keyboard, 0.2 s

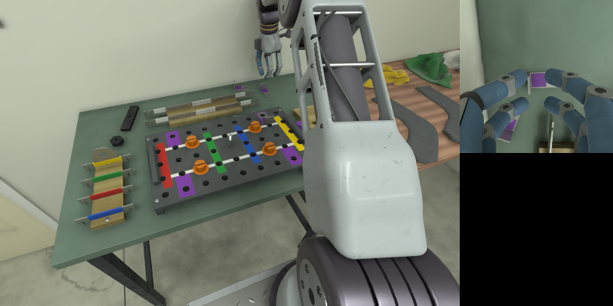R 149 405 798, 12 99 4, 39 -1 -92, 18, tips 19 -17 146, 18 17 147, -18 17 146, -18 -17 146. Camera 461, 0 73 68, 100 0 0

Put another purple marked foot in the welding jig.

> f8 w9
